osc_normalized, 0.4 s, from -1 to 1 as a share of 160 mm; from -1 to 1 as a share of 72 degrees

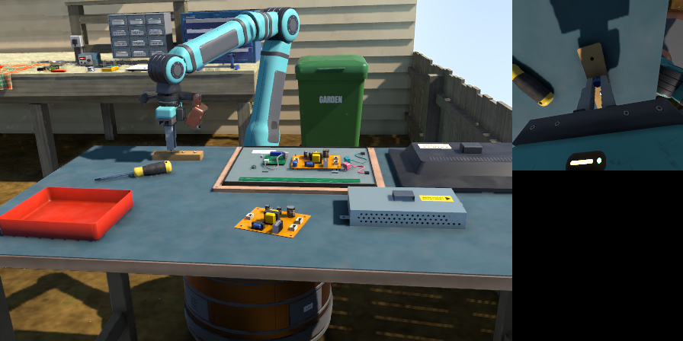R 358 -192 893, 0 -4 -100, -100 2 0, 12. Base. Camera 1706 240 1296, -93 -12 -33, -12 99 -4

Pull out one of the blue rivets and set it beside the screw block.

[-0.001, 0.000, -0.053, 0.000, 0.000, 0.000, 1.00, 0.000, 0.000, 0.000]
